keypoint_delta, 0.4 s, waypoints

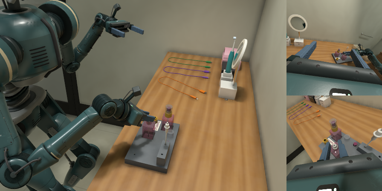R 31 547 733, 68 54 49, 59 -1 -81, 25. L -42 349 1087, 73 7 -68, -67 -11 -73, 110. Base. Camera 662, 1 53 85, 100 -2 0

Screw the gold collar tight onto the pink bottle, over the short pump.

R518447505455542492469534505 B500500500
